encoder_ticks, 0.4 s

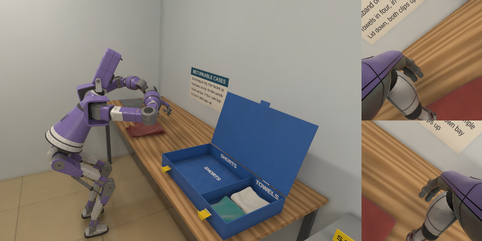R joints 121 39 -71 111 59 -93 66, 561 -99 173, 0 0 -100, 100 0 0, 72, tips 15 3 125, 24 90 126, 7 90 126, -10 40 66. L joints 134 41 -88 111 66 -84 71, 560 101 173, 0 0 -100, -100 0 0, 72, tips 15 -4 125, 21 -91 125, 4 -90 125, -12 -91 121. Torso joints 320. Base. Camera -119 -1619 789, 45 81 -37, 89 -46 6
3424,2490,1237,3307,2721,990,2798,72,15,3,125,24,90,126,7,90,126,-10,40,66,3576,2513,1050,3308,2802,1098,2856,72,15,-4,125,21,-91,125,4,-90,125,-12,-91,121,320,0,0,2048

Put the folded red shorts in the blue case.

3423,2492,1237,3308,2721,990,2797,72,15,4,125,24,90,126,7,90,126,-10,40,66,3577,2512,1049,3308,2802,1097,2857,72,15,-4,125,21,-91,125,4,-90,125,-12,-91,121,320,0,20,2048
